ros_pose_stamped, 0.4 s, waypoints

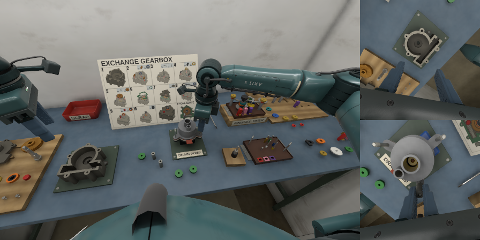R 450 -144 968, -1 0 -100, 91 -42 -1, 12. L 399 288 1087, 1 0 -100, -91 -42 -1, 58. Base. Head -9 45. Camera 110 -12 1353, 70 -11 -70, -15 -99 0
right_pose: {position: {x: 0.4501, y: -0.1436, z: 0.9680}, orientation: {x: -0.842, y: -0.540, z: 0.004, w: 0.002}}
right_gripper: {position: 0.0120}
left_pose: {position: {x: 0.3994, y: 0.2879, z: 1.0866}, orientation: {x: -0.843, y: 0.538, z: -0.005, w: 0.000}}
left_gripper: {position: 0.0577}
base: {forward: 0.0000, left: 0.0000, turn_left: 0.000}
head: {pan: -0.149, tilt: 0.780}

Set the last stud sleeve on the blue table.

right_pose: {position: {x: 0.4483, y: -0.1415, z: 1.0159}, orientation: {x: -0.841, y: -0.541, z: 0.004, w: 0.003}}
right_gripper: {position: 0.0001}
left_pose: {position: {x: 0.3995, y: 0.2879, z: 1.0867}, orientation: {x: -0.843, y: 0.538, z: -0.005, w: 0.000}}
base: {forward: -0.0001, left: 0.0000, turn_left: 0.000}
